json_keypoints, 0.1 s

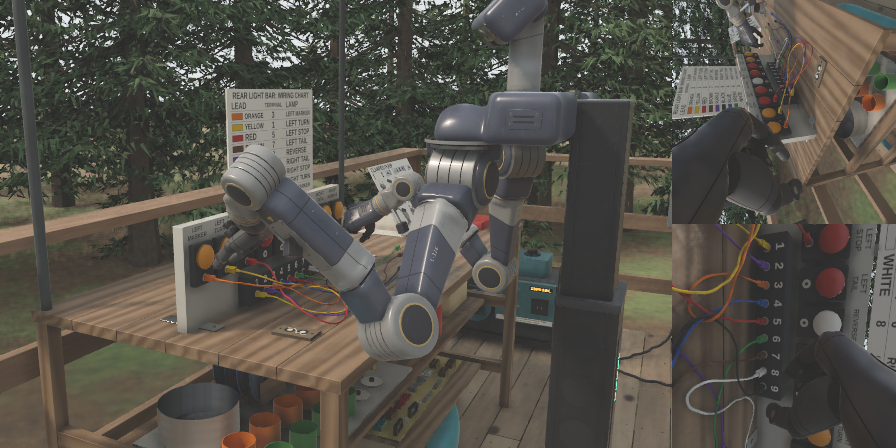R 524 -296 157, 40 -56 -73, 80 60 -3, 12, tips 15 28 125, 15 66 126, 7 43 75, -10 40 66, -21 39 60. L 401 441 286, 71 0 -71, 1 100 0, 13, tips 15 -27 124, 15 -67 126, 6 -44 74, -10 -41 66, -21 -39 59. Base. Camera -228 1265 556, 45 -87 -20, -89 -46 0
{"right": {"points": [476.7, -229.3, 244.3, 511.7, -305.6, 157.1, 537.1, -286.4, 156.3], "thumb": [14.8, 27.7, 124.7], "index": [15.1, 65.9, 125.9], "middle": [6.6, 43.2, 74.5], "ring": [-9.9, 40.0, 65.7], "little": [-20.9, 39.4, 59.7]}, "left": {"points": [316.6, 441.2, 371.1, 401.5, 457.3, 286.2, 401.3, 424.4, 286.2], "thumb": [15.3, -27.4, 124.5], "index": [14.9, -66.9, 125.8], "middle": [6.2, -43.6, 74.2], "ring": [-9.7, -40.7, 65.6], "little": [-21.4, -38.8, 59.4]}, "base": [0.0, 0.0, 0.000]}

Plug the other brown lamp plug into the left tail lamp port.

{"right": {"points": [472.3, -285.4, 243.9, 497.2, -362.3, 153.8, 524.7, -346.2, 153.3], "thumb": [14.7, 27.7, 124.8], "index": [15.0, 65.7, 125.4], "middle": [6.6, 43.1, 74.6], "ring": [-9.9, 40.1, 65.5], "little": [-21.0, 39.5, 59.4]}, "left": {"points": [316.6, 441.3, 371.0, 401.5, 457.4, 286.1, 401.3, 424.6, 286.1], "thumb": [14.9, -27.0, 124.0], "index": [14.6, -66.8, 125.8], "middle": [6.1, -43.7, 74.2], "ring": [-9.7, -40.6, 65.0], "little": [-20.8, -38.2, 58.5]}}
